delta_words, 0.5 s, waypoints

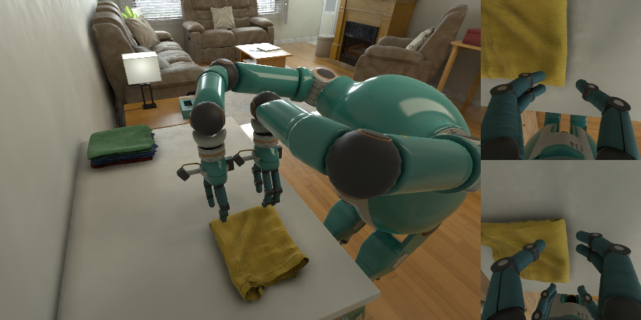R -54 491 516, 6 99 -9, -34 11 93, 47, tips 0 -33 145, 12 31 147, -12 32 147. L 60 491 566, 1 99 -11, -33 11 94, 47, tips 0 32 145, 12 -32 146, -12 -31 146. Base. Camera 555, 0 56 83, 100 0 0

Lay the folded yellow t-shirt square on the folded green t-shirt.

R left 2 down 38 away 4 close 1t500500500i500500500m500500500 L down 39 away 2 open 1t500500500i500500500m500500500 B500500500
